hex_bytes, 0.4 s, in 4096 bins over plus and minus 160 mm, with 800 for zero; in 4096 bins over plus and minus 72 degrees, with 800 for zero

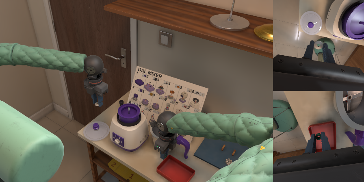R 127 938 746, 0 100 0, 62 0 79, 16. L -187 792 942, 0 100 0, 80 0 -60, 26. Base. Camera 1039, 0 61 79, 100 0 0

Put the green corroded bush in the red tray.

6D17C598A800800800FEF800800800800800800FF1800800800
